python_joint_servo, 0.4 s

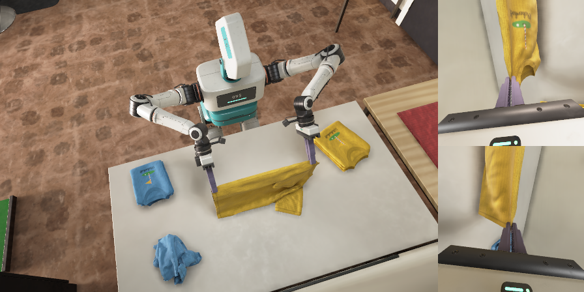R joints 143 45 -124 106 -91 62 -31, 586 -231 222, 70 1 -72, 72 1 70, 4. L joints 144 42 -124 107 -91 62 -26, 580 214 221, 70 1 -72, -72 -1 -70, 4. Torso joints 200. Base. Camera 1015 -242 1344, -49 7 -87, 26 96 -7
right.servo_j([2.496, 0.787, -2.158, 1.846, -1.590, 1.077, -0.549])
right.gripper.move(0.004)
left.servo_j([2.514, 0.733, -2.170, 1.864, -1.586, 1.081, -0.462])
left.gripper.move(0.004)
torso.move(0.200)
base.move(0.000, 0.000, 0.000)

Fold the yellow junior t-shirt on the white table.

right.servo_j([2.463, 0.873, -2.144, 2.008, -1.615, 1.136, -0.475])
right.gripper.move(0.003)
left.servo_j([2.481, 0.805, -2.160, 2.023, -1.608, 1.129, -0.378])
left.gripper.move(0.006)
torso.move(0.201)
